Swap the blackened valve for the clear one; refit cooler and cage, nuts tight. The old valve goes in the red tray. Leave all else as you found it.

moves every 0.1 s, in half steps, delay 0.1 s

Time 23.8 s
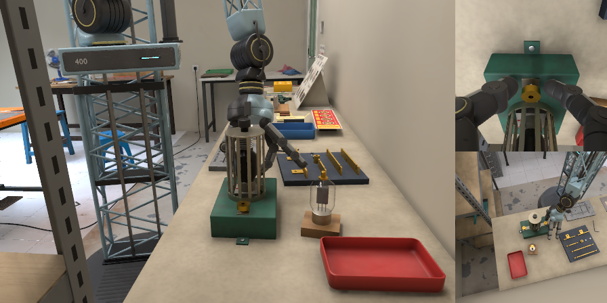C518 R513573448494595469597499477032t500471676i530625657m500527678r470625657e489399497

R499498483497528501500
R499498485499524502500t500501500m500499500
R499500489500516500500t500505500m500496500
R499500497m500495500
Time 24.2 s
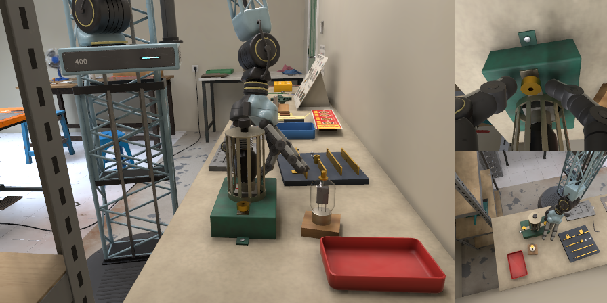C518 R512573445488595470592499461031t500472676i530625657m500526678r470625657e487400492

Rt500505500m500495500
Rt500505500m500495500
Rt500505500m500495500
Rt500501500m500498500
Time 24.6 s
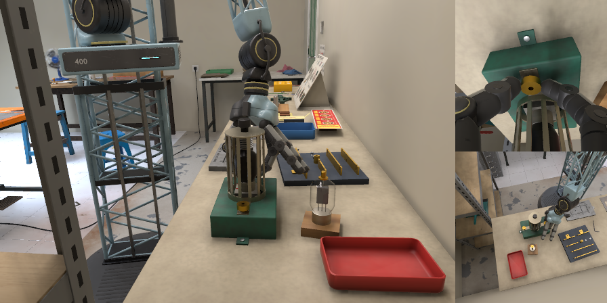C518 R512573445488595470592499461021t500477676i530625657m500521679r470625657e487400492

Rt500507497i500498502m500489495r500498502
Rt500514494i500495505m500478490r500495505
Rt500519492i500491507m500471487r500491507
Ri500492507r500491507
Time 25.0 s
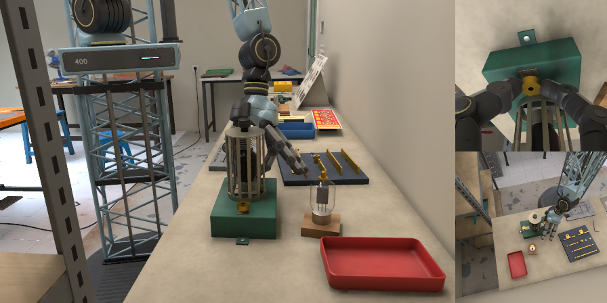C518 R512573445488595470592499461018t500478675i530620661m500520677r470620661e487400492

R498498499500492500500i500492506r500492506
R498498499500480500500t500518493i500492506r500492505
R498498499498466499500i500492505r500492505
R498498499498454499500i500492505r500492505
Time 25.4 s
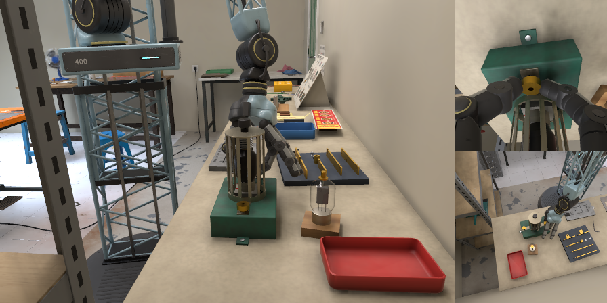C518 R512573445493595469596499473018t500478675i530610668m500519677r470609668e488399495

R498498499500456500500i500493505r500492505
R498498499500468500500i500492504r500492505
R499500497498478499500i500495502r500492504e522504536
R498500499498482499500i500500499e526508542
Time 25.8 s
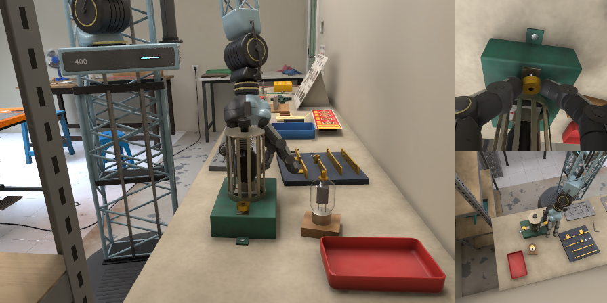C518 R512573445501595467600499499018t500478675i530600674m500519677r470600674e492399503

R496502499500482500500i500497501r500496502e539516561
R496500499499480502500i500494503r500496501
R498498499499476502500
R498496499500470500500
